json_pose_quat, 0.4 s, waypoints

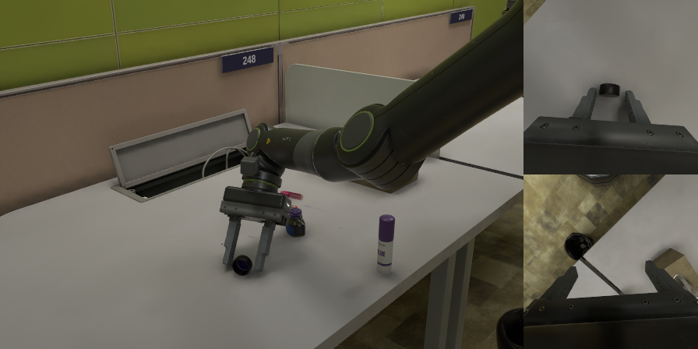R 603 55 1052, 0 0 -100, 0 100 0, 110. L 393 624 837, -54 31 -79, 50 87 0, 46. Camera -419 686 1316, 92 -11 -37, -13 -99 -3
{"right": {"position": [0.603, 0.055, 1.052], "rotation": [0.001, 0.000, -1.000, 0.001], "gripper": 0.110}, "left": {"position": [0.393, 0.624, 0.837], "rotation": [0.315, -0.245, -0.913, -0.083], "gripper": 0.046}}

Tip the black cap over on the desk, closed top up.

{"left": {"position": [0.391, 0.623, 0.837], "gripper": 0.026}}
